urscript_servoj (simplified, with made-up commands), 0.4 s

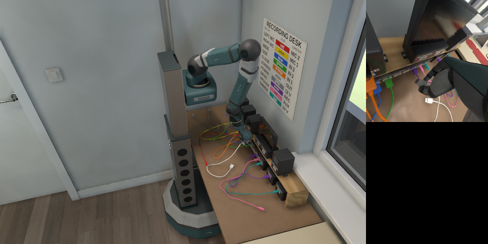R joints 53 58 141 -44 12, 256 -222 136, -3 24 -97, 45 -86 -23, 7, tips 15 32 124, 15 63 125, 7 45 62. Torso joints 802. Base. Camera -246 -1338 1219, 11 79 -60, 97 -21 -9
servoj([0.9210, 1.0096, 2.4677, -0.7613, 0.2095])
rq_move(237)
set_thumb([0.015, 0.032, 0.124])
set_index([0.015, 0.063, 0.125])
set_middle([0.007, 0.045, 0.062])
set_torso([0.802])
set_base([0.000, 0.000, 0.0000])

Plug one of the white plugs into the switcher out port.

servoj([0.9456, 1.1496, 2.4857, -0.9886, 0.3127])
rq_move(255)
set_thumb([0.016, 0.041, 0.122])
set_index([0.016, 0.054, 0.123])
set_base([0.000, 0.000, -0.0001])
